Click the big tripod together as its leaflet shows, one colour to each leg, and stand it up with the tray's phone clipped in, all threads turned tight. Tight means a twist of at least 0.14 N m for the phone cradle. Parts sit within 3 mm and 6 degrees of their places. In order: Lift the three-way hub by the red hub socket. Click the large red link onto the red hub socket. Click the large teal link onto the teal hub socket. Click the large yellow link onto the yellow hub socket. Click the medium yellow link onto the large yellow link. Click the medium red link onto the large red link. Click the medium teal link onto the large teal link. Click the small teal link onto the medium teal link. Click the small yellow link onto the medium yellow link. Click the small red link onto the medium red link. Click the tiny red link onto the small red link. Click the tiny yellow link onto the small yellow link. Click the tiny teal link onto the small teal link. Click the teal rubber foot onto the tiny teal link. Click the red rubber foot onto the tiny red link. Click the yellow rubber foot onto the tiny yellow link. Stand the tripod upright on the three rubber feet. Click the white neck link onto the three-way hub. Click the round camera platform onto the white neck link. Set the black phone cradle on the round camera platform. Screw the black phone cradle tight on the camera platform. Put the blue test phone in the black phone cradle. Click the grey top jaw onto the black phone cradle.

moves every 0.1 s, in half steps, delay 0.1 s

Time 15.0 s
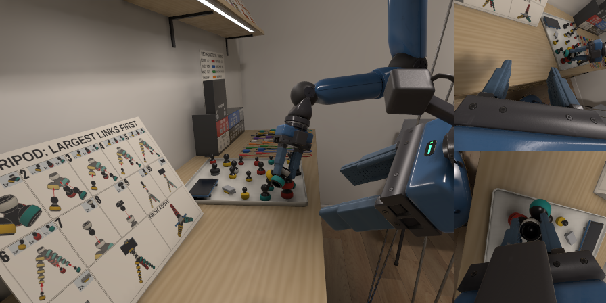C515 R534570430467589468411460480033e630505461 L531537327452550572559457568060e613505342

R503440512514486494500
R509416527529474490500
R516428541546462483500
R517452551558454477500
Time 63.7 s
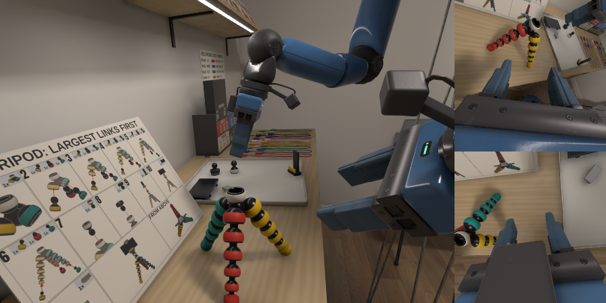C515 R503544408470596500520507598050e590501444 L530537327452550572559456568060e613505342

R497514621506504487500
R497518621504504487500
R497520621504504487500
R495520620503504486500
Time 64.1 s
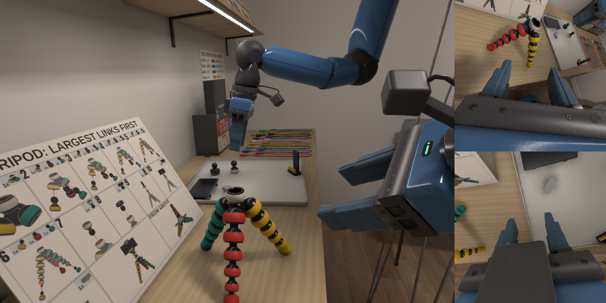C515 R503548434480598504524501597047e591502451 L530537327452550572559457568060e613505342

R496522618502504487500
R495524615501504489500
R495526615499504488497
R495530615497504488500
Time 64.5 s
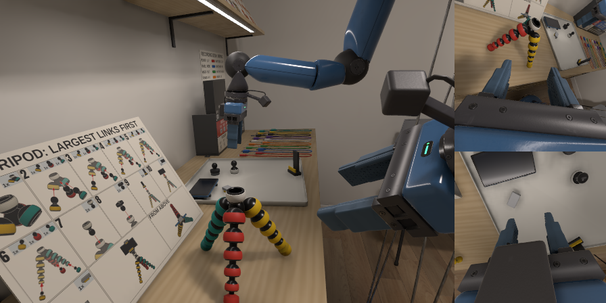C515 R502553460490599504526499597047e588501458 L530537327452550572559456568060e613505342

R494534613497504488500
R495542606498504490500
R495550596497502492500
R498548564498502495500
